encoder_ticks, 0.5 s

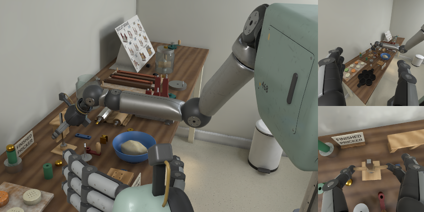R joints 19 16 15 72 -5 -57 104, 681 -520 97, 56 -29 -78, -44 -90 2, 73, tips 0 -47 145, 23 78 145, 0 44 146, -23 78 145. L joints -2 54 30 125 -65 38 147, 438 224 504, 29 -95 -13, -95 -27 -11, 126, tips 0 76 145, 23 -74 147, 0 -74 147, -23 -74 147. Torso joints 928. Base. Camera 438 580 792, -10 -88 -47, -100 8 6
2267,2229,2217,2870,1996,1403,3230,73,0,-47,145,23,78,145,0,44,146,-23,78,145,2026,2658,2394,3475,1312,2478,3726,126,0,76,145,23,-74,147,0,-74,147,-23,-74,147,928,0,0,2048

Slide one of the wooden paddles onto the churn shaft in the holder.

2269,2229,2204,2807,2008,1465,3229,59,0,-22,141,23,79,144,0,8,138,-23,79,144,2025,2658,2394,3475,1312,2478,3725,126,0,76,145,23,-74,147,0,-74,147,-23,-74,147,928,0,0,2048
